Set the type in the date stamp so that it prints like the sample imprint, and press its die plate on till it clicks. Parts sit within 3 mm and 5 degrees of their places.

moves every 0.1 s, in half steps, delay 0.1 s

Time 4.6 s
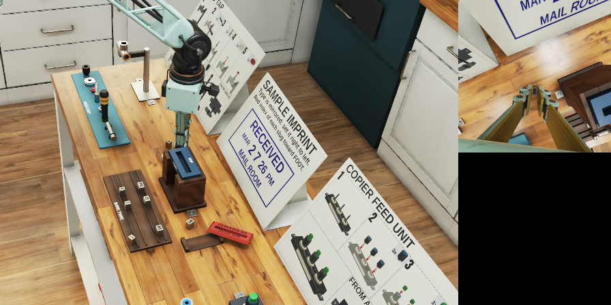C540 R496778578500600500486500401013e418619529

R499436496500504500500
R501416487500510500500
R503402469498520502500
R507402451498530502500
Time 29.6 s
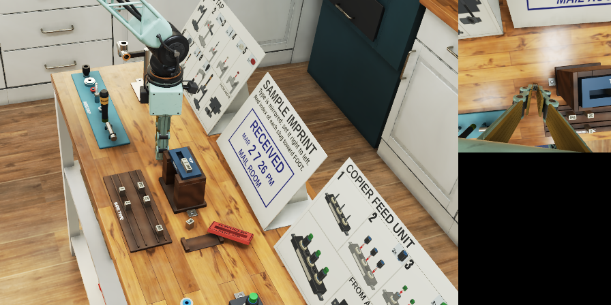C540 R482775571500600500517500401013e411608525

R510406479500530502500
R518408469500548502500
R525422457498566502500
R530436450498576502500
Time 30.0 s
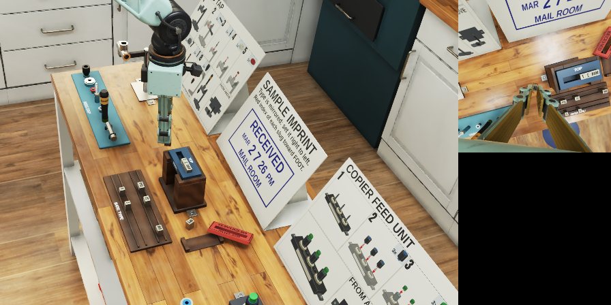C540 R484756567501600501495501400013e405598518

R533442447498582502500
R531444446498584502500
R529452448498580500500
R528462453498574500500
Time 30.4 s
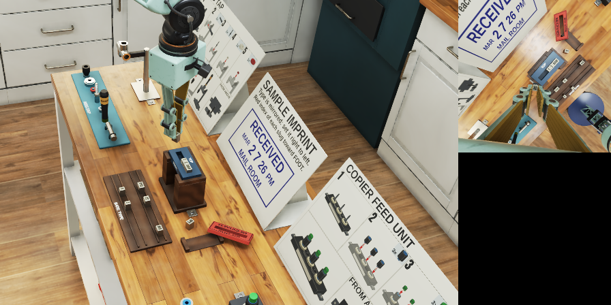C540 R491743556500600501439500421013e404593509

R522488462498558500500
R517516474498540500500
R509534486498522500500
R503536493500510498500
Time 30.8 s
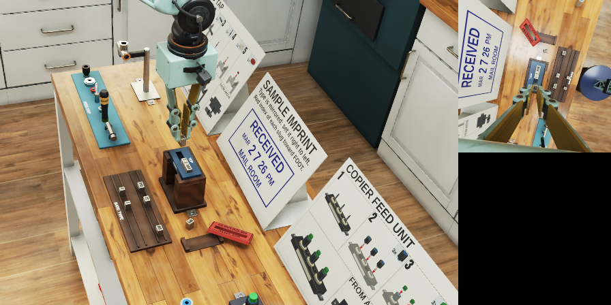C540 R496739548499600501411500455013e405593505

R500526498500504498500
R500514498
R500506500
hold
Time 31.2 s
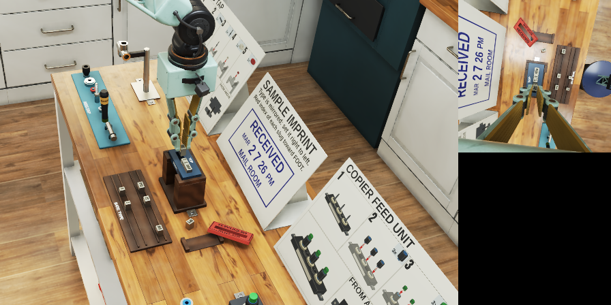C540 R496745547500600500409500459013e407595505

hold
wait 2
R500510502
R500520502
R500528500
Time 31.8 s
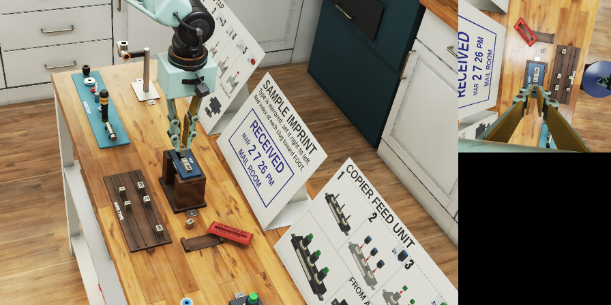C540 R496746547500600500409500459013e408595505

R500526498
R502520498
R502514498
hold
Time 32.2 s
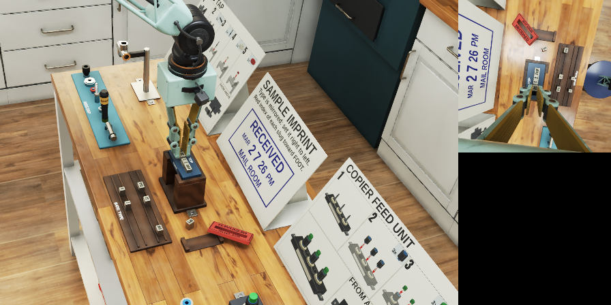C540 R496752547499600500409500459013e410598506

R500502500
hold
hold
R500500500500500500515
hold
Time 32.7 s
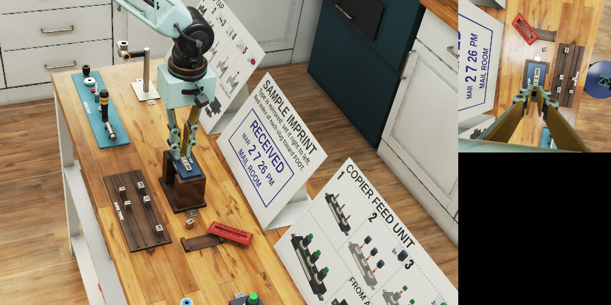C540 R496752547500600500409500459013e410598506

hold
hold
hold
hold
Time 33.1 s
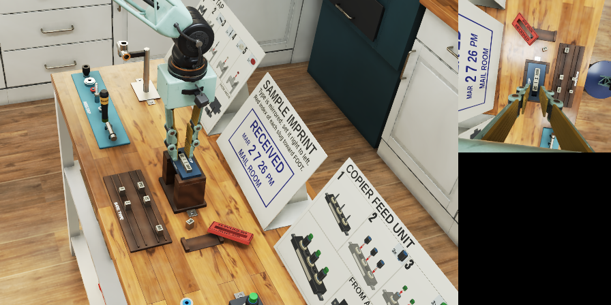C540 R496752547500600500409500459028e410598506

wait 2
R500490500
R501478496500504500500
R504474483500516500500
R511478467500534500500
R519486448500554500500
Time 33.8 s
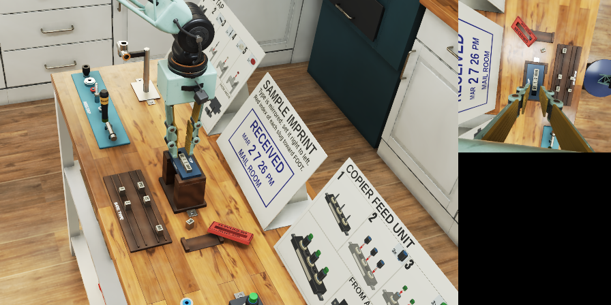C540 R497749545500600500407500464028e409596505

R524494433500570500500
R526498424500578500500
R527502422500578500500
R525506429498572500500
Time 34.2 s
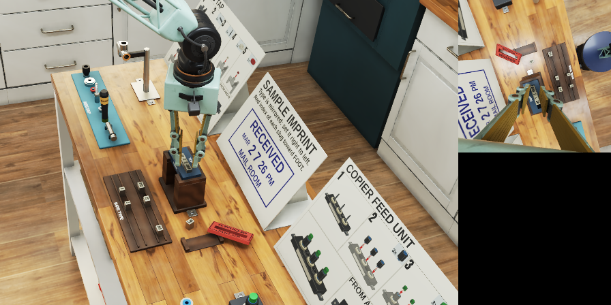C540 R501747532500600501401500511028e411595497

R523516437498566500500
R517540449498554500500
R513564458498542500500
R510580473498526498500
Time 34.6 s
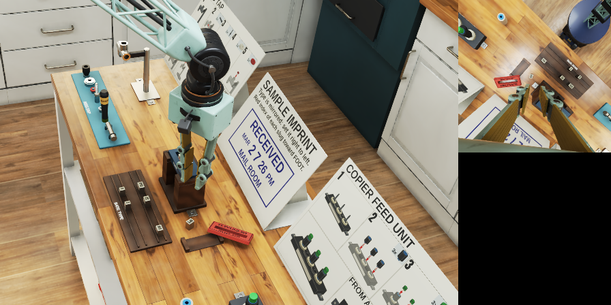C540 R506751518499600501418499557028e415597490

R505580487498514498500
R503562493498506498500
R502542498
R500522500
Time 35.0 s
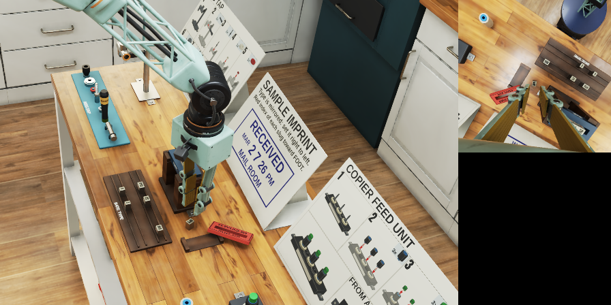C540 R508767514499600500427499568028e423605490

R500512502
R500506500
hold
hold
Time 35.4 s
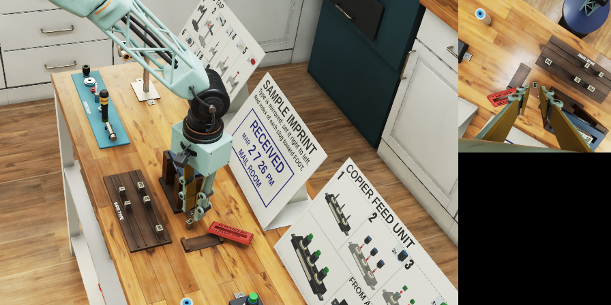C540 R508770514499600500427500568028e424606491

hold
hold
R500512500
R500524498
R500532498500498500500
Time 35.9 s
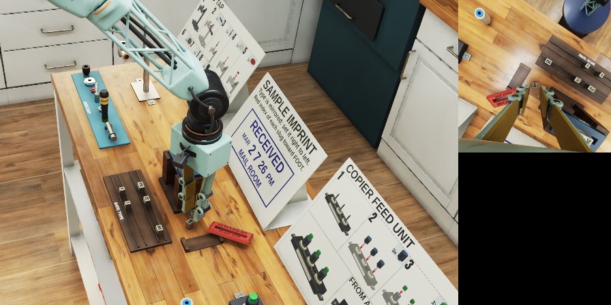C540 R507772514500600500427500568028e424607491

R498530500
R498522500
R500512500
R502504500
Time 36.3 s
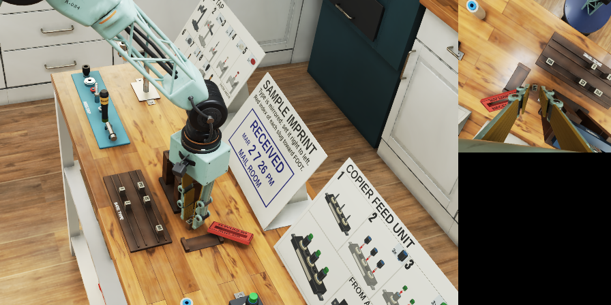C540 R507777514499600500426500567028e427610492

R500502500
R500502500502500500481
R500500500
hold
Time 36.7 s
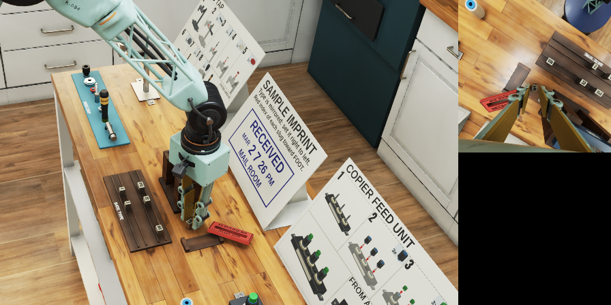C540 R507778514500600500426499567023e427610491

hold
hold
hold
R500488500500500500496
R500472500500498500505
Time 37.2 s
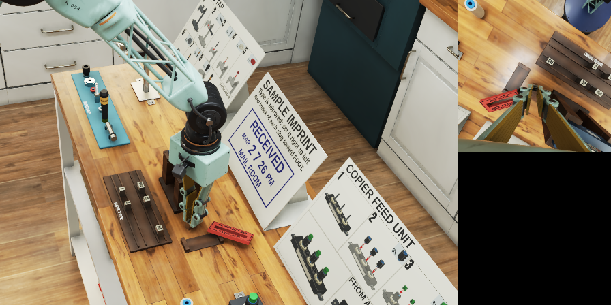C540 R507778514500600501426499567013e427610491

R498446502
R497424507498494500500
R493408516498486500500
R492404527498478500500
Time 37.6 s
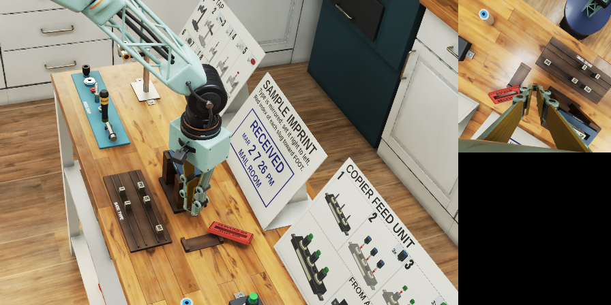C540 R507765515501600500424500565013e422604490

R487408540498466502500
R481416552499454504500
R476430567500440502500
R473446580500430502500
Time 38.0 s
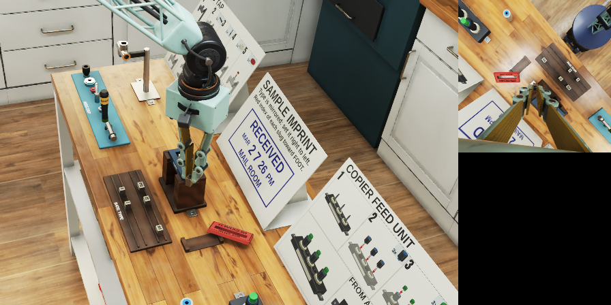C540 R504746524501600500409501540013e412595493

R471468587500424502500
R469488587500422502500
R471506580502428502500
R475518569502438502500
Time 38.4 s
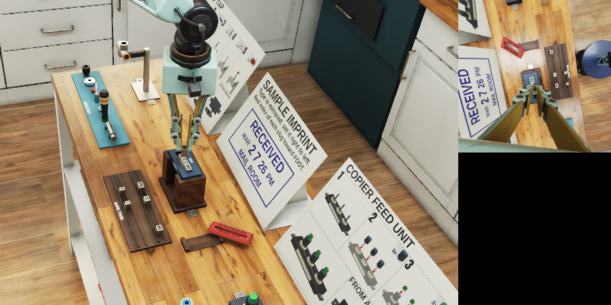C540 R497740542500600499401500485013e406592501

R486524544502460502500
R491526525502478502500
R496520509
R498514502
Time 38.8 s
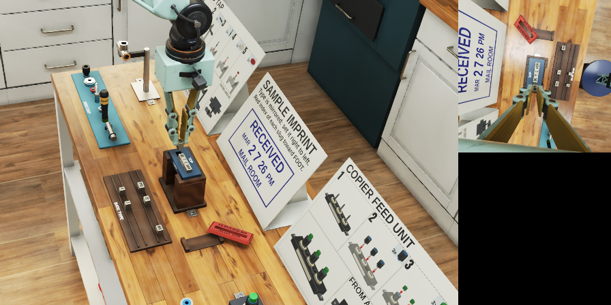C540 R494744551500600499409499459013e406595507

R500506500502500500500
hold
hold
hold
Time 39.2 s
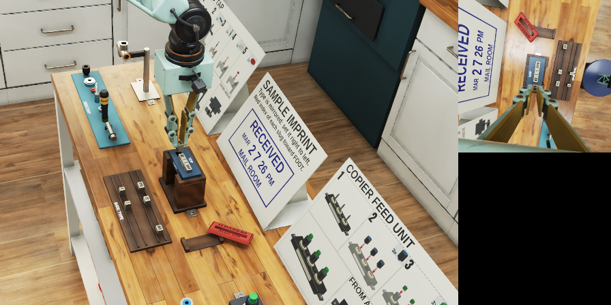C540 R494746551500600501409500459013e407595507

hold
R502510498
R502520498
R502526500
R500526500
R500520500
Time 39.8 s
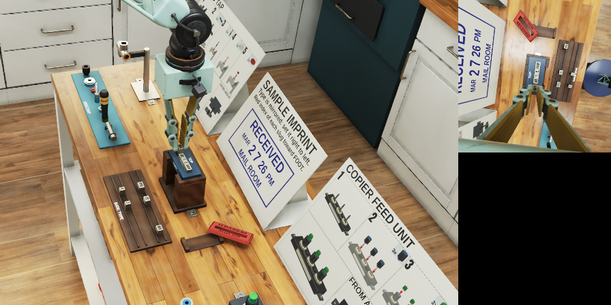C540 R494749551499600500409500459013e408597508

R500514500
R500506500
hold
hold
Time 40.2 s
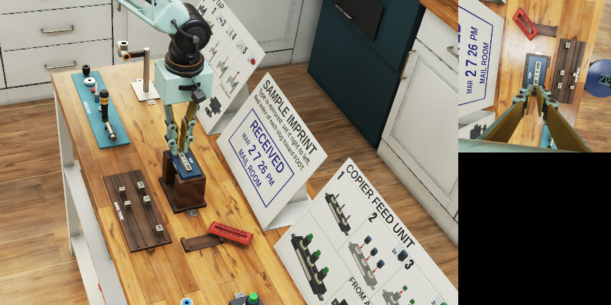C540 R494753551500600501409500459013e409598508

hold
R500500500500500500515
hold
hold
hold
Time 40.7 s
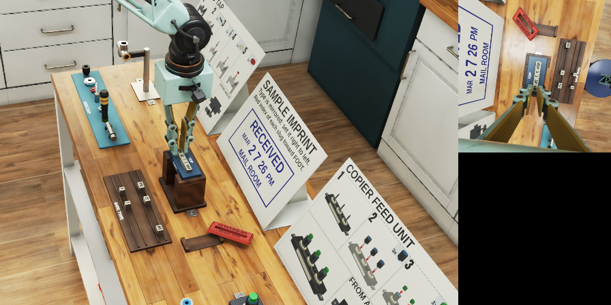C540 R494753551500600501409500459016e409598508

hold
hold
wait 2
R500486498500500500540
R502470498498502500540
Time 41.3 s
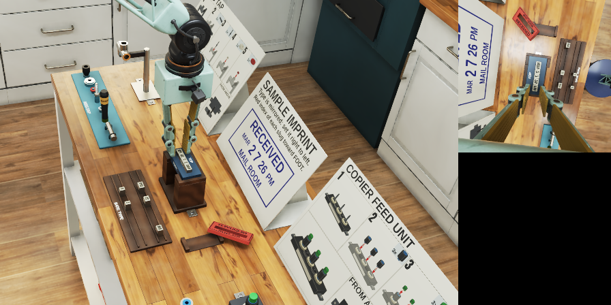C540 R494752551500600500409500459028e409598508

R513456487496508501540
R529454473492514502540
R550468452484526504540
R567486435479536505540
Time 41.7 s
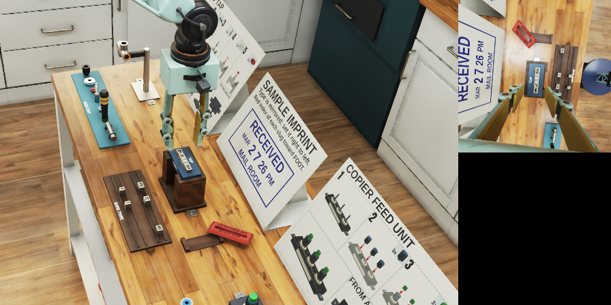C540 R498743546499600497406498466067e408596507

R578510427476542503540
R579524423474544502535
R577540425473540498500
R574552430472538496500
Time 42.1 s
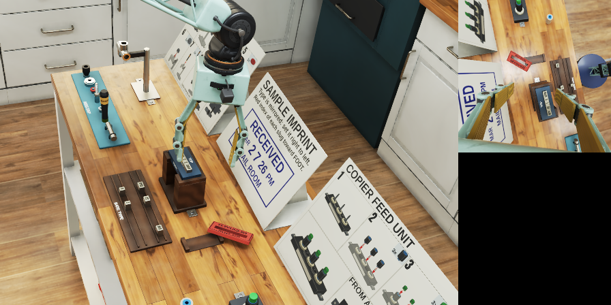C540 R514745531493598482400492497122e421608506

R570560431474536494500
R565568436474534494500
R554580449478526493500
R539584462484518493500
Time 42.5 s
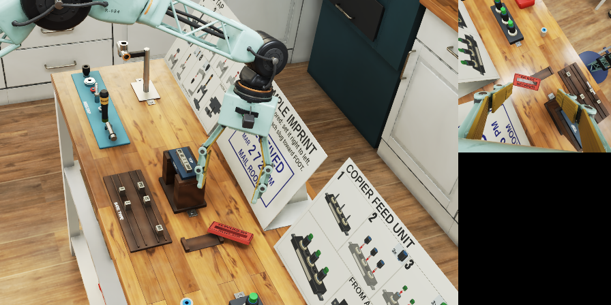C540 R529758517487594469403495525122e436629506

R521570477488508494500
R510550491493502495500
R502530500
R502518502
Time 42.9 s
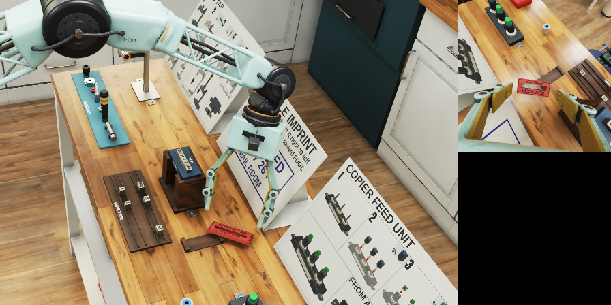C540 R533771513486592463405498532122e444643507

R500508500
hold
hold
hold
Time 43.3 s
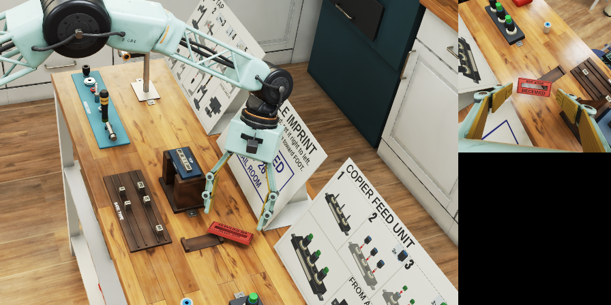C540 R533772513488592463405500531122e444643508

hold
R499512496
R497526488502500500500
R496534484
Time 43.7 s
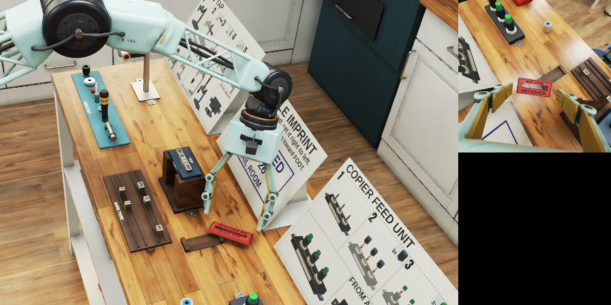C540 R533774512488592463405500531122e444643508

R496532484
R498524490
R498516492
hold
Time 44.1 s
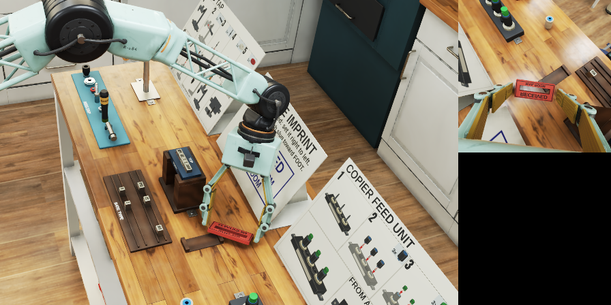C540 R532780509488592464405499531122e445645506

hold
R500500500
R500500500502500498476
hold
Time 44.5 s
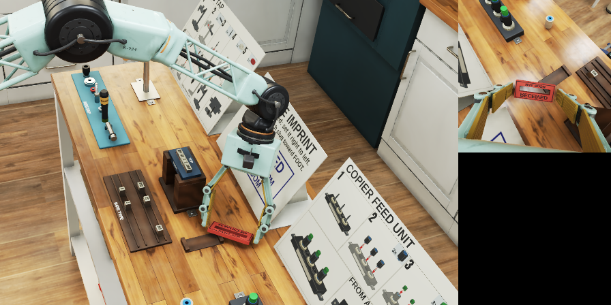C540 R532780509488592464405500531122e445645506

R500498498500500500500
R500500500
hold
hold
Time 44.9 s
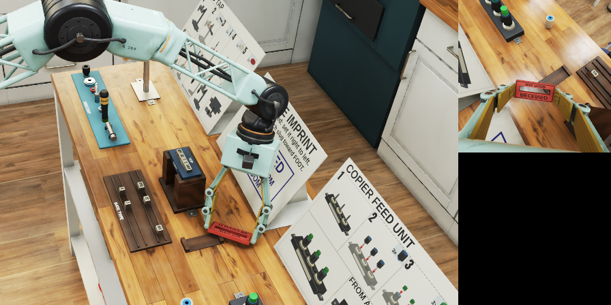C540 R532780509488593464405500531107e445644506

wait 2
R500490500
R498480500500498500500
R493468506503488503500
R487460513508474508500
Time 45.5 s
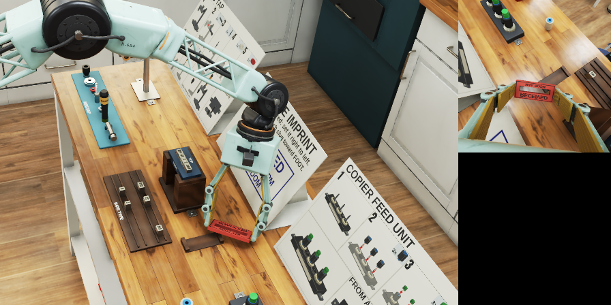C540 R532777509489593464404500529107e444643506

R475444524514454515500
R467430534519438518500
R462422539519430520500
R462424539519428520500
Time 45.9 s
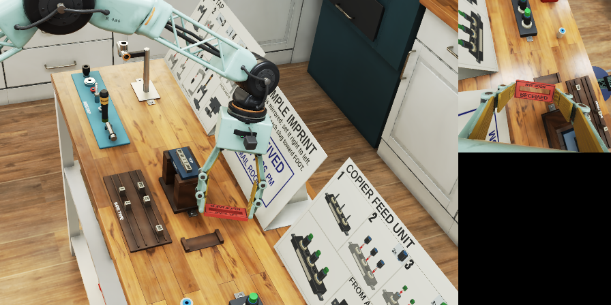C540 R526765515492595470401489490107e437630505

R462430539519428520500
R461434538520428518500
R461448538520426516500
R459462538518424514500
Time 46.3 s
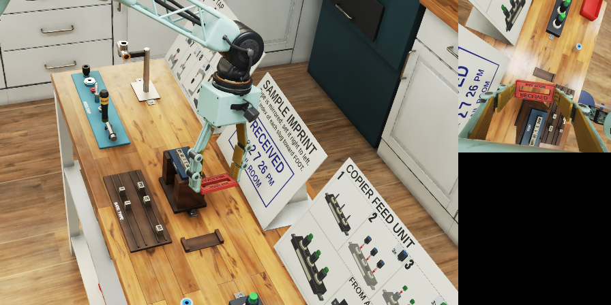C540 R518750523495598479424483438107e426614504

R462478539517424512500
R462490539517424511500
R462498539516424509500
R462498539516424507500
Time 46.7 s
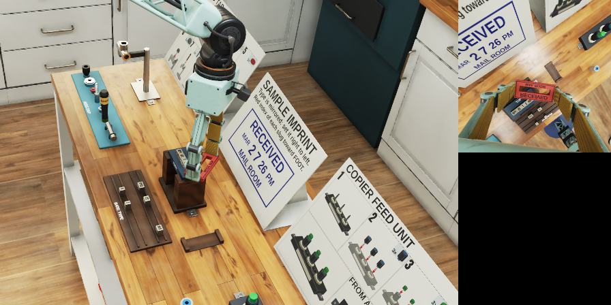C540 R509746532497599488473487405107e418604503

R463500535515426505500
R465502535515432503500
R472506529513444501500
R480510521508460500500
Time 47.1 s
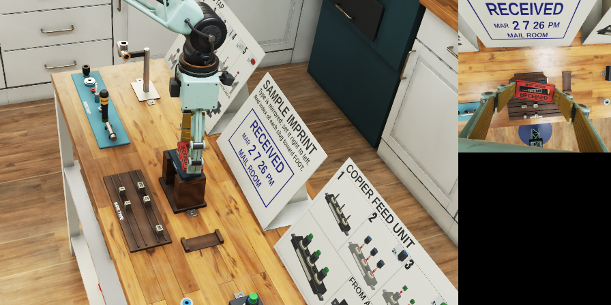C540 R501747539500600496525497403107e412598503

R488510511506476501500
R493510506504488501500
R496508501
hold
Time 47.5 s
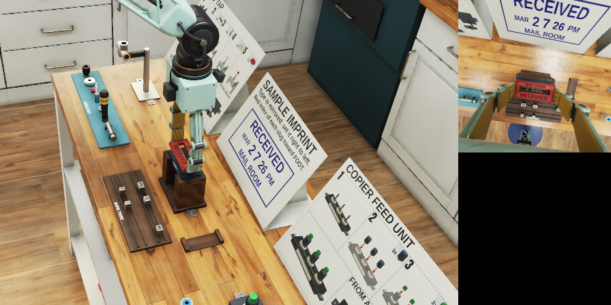C540 R499749542500600500541500409107e410597503

R500500500500500500500
hold
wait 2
R502506502
R502512502
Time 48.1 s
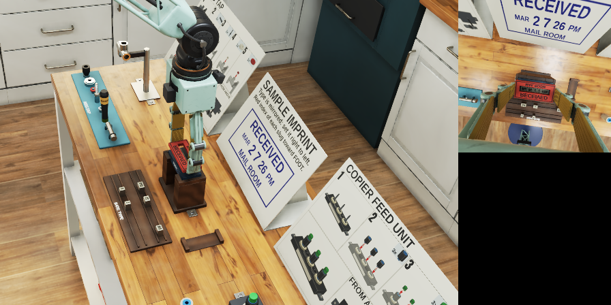C540 R499749542500600500541500409107e411597503

R502516502
R500514500
R500514500
R500516500
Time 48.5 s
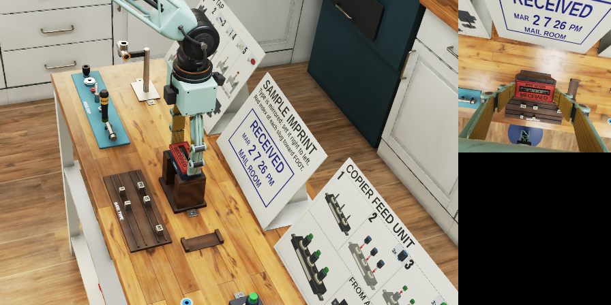C540 R499751542500600500541500409107e412598504

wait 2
R500504500
R500490502500498500500
R497474507500492500500
R494464518500480500500
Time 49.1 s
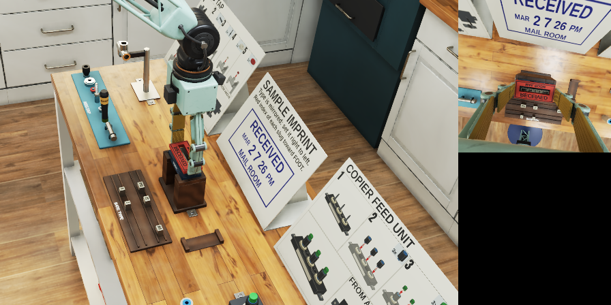C540 R499750542500600500542500409107e411598504

R488472536500460500500
R483486553500442500500
R480496566500428500500
R476500575500422500500
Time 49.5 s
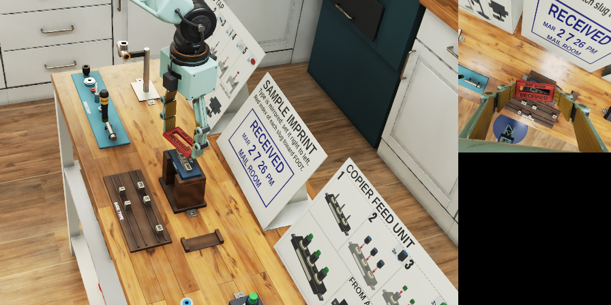C540 R496745551500600500570500429107e408596506

R477516577500420500500
R476534573500420500500
R478560567502426502500
R481578560502434502500
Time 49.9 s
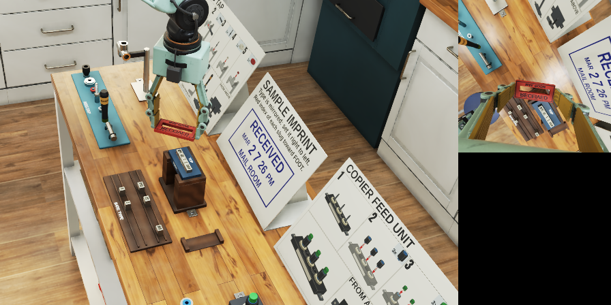C540 R491749567500600498598500482107e406599516

R484592555504442499500
R485594551504446499500
R486588544504452499500
R490580535504460499500
